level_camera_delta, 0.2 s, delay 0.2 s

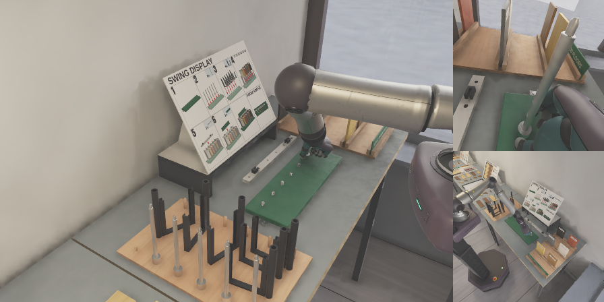R 282 749 1188, -23 92 31, 80 0 60, 15, tips 15 26 125, 15 70 126, 6 44 74, -10 40 66, -22 39 60. Base. Camera 773, 1 53 85, 100 -1 0

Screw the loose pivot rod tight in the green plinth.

R500500500500500500492t500504499i501491500m500500500r500500500l500500500 B500500500
